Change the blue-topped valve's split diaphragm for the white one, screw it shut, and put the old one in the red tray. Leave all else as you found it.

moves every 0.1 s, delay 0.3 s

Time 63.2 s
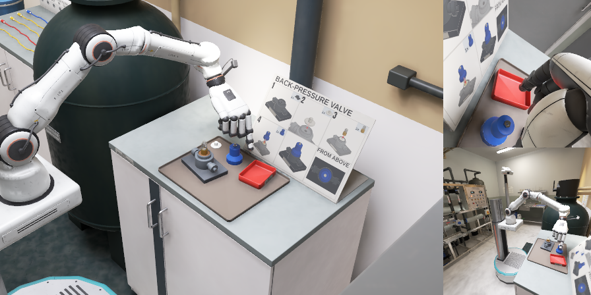C536 R517773642500600500564500423096t521486676i523643678m509562610r486557594l469556584e414671608

R500500501
Re499504498
Re498508497
Re497511497
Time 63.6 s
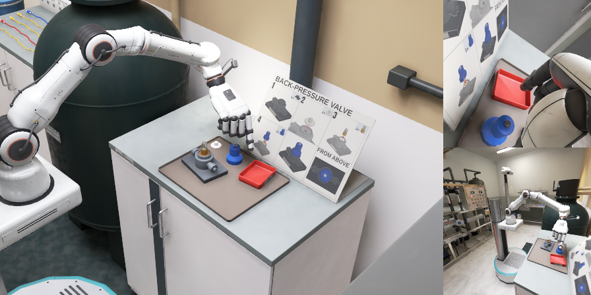C536 R517773642500600500564500423099t521484675i521646677m509562606r486557594l469556584e414671608

Re497511496
Re497512496
Re497513497
Re498512497
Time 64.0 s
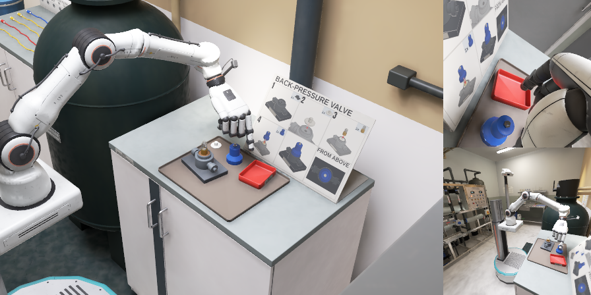C536 R517773642500600500564500423099t521484675i521647677m509562606r486557594l469556584e413673607

Re498511497
R500501501e499508498
R499502501e500505498
hold
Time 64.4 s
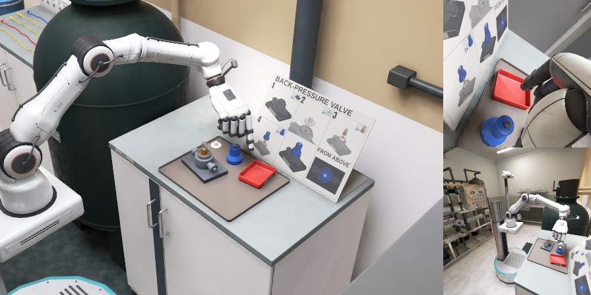C536 R517773642500600500564500423099t521484675i521647677m509562606r486557594l469556584e411679606

hold
hold
hold
R493501498502502497500t500508501i500496501
